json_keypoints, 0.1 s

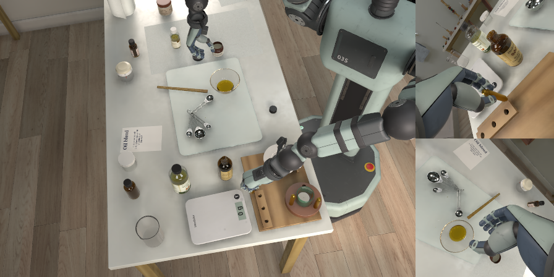R 300 -438 211, -28 49 -83, 50 -66 -56, 32, tips 13 17 104, 18 61 106, 3 61 105, -10 62 102. L 554 -60 79, 0 0 -100, -73 69 0, 7, tips 13 -30 104, 20 -50 105, 5 -49 105, -8 -34 49. Base. Camera 977 201 1196, -36 -37 -86, -63 78 -7
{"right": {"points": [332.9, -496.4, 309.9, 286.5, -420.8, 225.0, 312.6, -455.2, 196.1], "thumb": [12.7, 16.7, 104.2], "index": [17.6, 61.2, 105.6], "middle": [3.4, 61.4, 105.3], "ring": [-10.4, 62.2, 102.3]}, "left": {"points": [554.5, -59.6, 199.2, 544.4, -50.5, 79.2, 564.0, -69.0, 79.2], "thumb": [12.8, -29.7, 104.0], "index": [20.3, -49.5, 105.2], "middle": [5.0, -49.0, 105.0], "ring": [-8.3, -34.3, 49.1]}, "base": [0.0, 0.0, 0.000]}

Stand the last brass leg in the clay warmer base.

{"right": {"points": [332.6, -496.2, 310.2, 286.2, -420.5, 225.3, 312.4, -455.1, 196.2], "thumb": [12.8, 16.0, 104.5], "index": [17.6, 61.3, 105.6], "middle": [3.4, 60.8, 104.8], "ring": [-10.4, 62.1, 102.3]}, "left": {"points": [554.1, -59.4, 223.5, 546.6, -52.7, 103.5, 561.1, -66.5, 103.5], "thumb": [13.8, -38.7, 101.1], "index": [18.9, -44.6, 103.4], "middle": [4.9, -45.4, 103.6], "ring": [-8.3, -34.8, 48.0]}}
